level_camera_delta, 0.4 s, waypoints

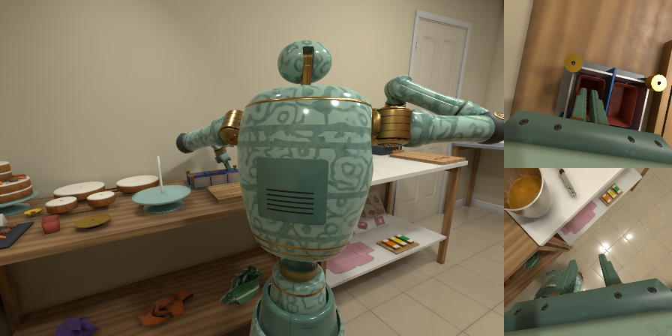R 560 112 970, 13 91 38, 99 -9 -11, 40. L -141 325 1353, 34 93 16, 42 0 -91, 8. Base. Camera 1222, -1 22 97, 100 3 0

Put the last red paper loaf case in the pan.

R501499500500501500500 L480440480497489502527 B500500500
